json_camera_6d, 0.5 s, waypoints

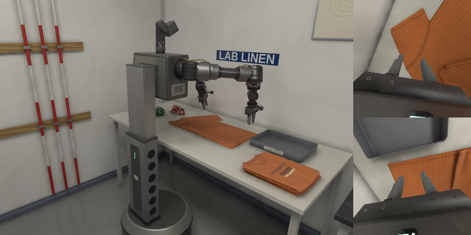R 548 33 1791, 6 92 38, -73 31 -61, 45. L 260 -103 2194, 27 80 54, -41 60 -69, 46. Base. Camera 736, 1 -95 -32
{"right": {"position": [0.548, 0.033, 1.791], "rotation": [0.685, 0.240, -0.688, -0.726, 0.308, -0.615], "gripper": 0.045}, "left": {"position": [0.260, -0.103, 2.194], "rotation": [0.873, 0.038, -0.486, -0.408, 0.601, -0.687], "gripper": 0.046}, "base": [0.000, 0.000, 0.000]}

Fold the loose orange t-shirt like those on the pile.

{"right": {"position": [0.545, 0.031, 1.787], "rotation": [0.684, 0.240, -0.688, -0.726, 0.312, -0.613], "gripper": 0.045}, "left": {"position": [0.257, -0.106, 2.190], "rotation": [0.872, 0.037, -0.489, -0.409, 0.606, -0.683], "gripper": 0.046}, "base": [0.020, 0.000, 0.001]}
